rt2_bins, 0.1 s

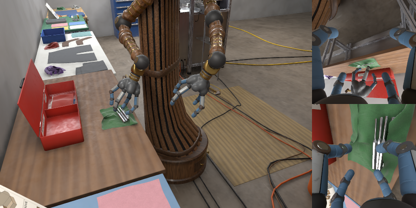R -69 -620 924, -32 -43 -85, 93 5 -37, 85, tips 0 -52 179, 52 0 179, 0 52 179, -52 0 179. L 272 -496 972, -49 -15 -86, 79 -50 -36, 160, tips 0 89 179, 90 0 179, 0 -90 179, -90 0 179. Base. Camera 654 -1505 1599, -42 75 -51, 88 47 -3

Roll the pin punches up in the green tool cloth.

0 128 130 129 128 128 128 138 128 128 128 128 128 128 128 128 128 128 128 128 128 128 128 128 128 128 47 128 128 128 128 128 128 128 128 128 128 128 128 128 128 128
